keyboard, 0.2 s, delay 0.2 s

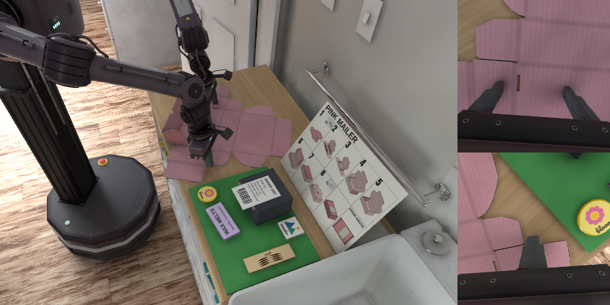R -60 852 732, 15 99 -4, -31 1 -95, 0. L -61 869 1000, 17 98 -3, -19 0 -98, 96. Base. Camera 885, 0 74 67, 100 0 0

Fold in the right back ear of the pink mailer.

R> d1 f1
